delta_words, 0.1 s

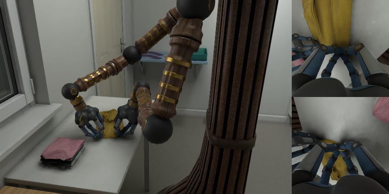R -254 701 1184, 42 91 9, -71 26 65, 5, tips 0 -14 177, 12 -5 177, -2 11 177, -13 0 177. L -142 701 1196, -42 91 0, 57 26 78, 6, tips 0 14 175, 10 0 172, 1 -11 173, -14 -2 174. Base. Camera 1521, 0 38 92, 100 1 0

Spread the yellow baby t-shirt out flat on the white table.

R up 1 close 5t500509495i487505492m503486492r515499491 L left 1 tipaway 0 close 6t500497498i496500498m499506497r508502496 B500500500
